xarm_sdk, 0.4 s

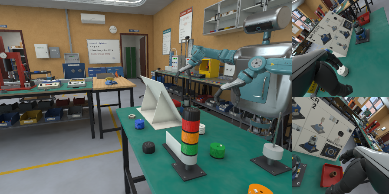R 454 -307 215, 0 1 -100, 87 -49 0, 83, tips 15 -3 124, 24 96 125, 7 96 126. L 463 132 163, 0 -1 -100, -71 71 0, 60, tips 15 -9 124, 21 -84 125, 4 -84 125. Base. Camera 1084 731 398, -29 -92 -25, -95 31 -2
right.set_servo_cartesian([454.3, -307.4, 214.6, -179.9, -0.4, 60.5])
right.set_gripper_position(739)
right.move_thumb(14.7, -2.5, 124.0)
right.move_index(23.9, 95.9, 125.4)
right.move_middle(6.6, 96.0, 125.6)
left.set_servo_cartesian([463.0, 132.5, 163.3, -179.8, -0.2, -135.0])
left.set_gripper_position(532)
left.move_thumb(15.1, -8.9, 123.9)
left.move_index(21.2, -83.9, 124.8)
left.move_middle(4.1, -84.2, 125.0)
base.move(0.0, 0.0, 0.0)

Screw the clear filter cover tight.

right.set_servo_cartesian([444.1, -336.8, 218.0, -179.9, -0.3, 73.7])
right.set_gripper_position(740)
right.move_thumb(14.8, -2.4, 124.1)
right.move_index(24.3, 96.7, 125.3)
right.move_middle(6.6, 96.2, 125.6)
left.set_servo_cartesian([463.1, 132.7, 163.3, -179.8, -0.1, -135.0])
left.set_gripper_position(535)
left.move_thumb(15.1, -8.8, 123.9)
left.move_index(21.2, -83.5, 124.8)
left.move_middle(4.1, -83.9, 125.0)
base.move(0.0, 0.1, 0.0)
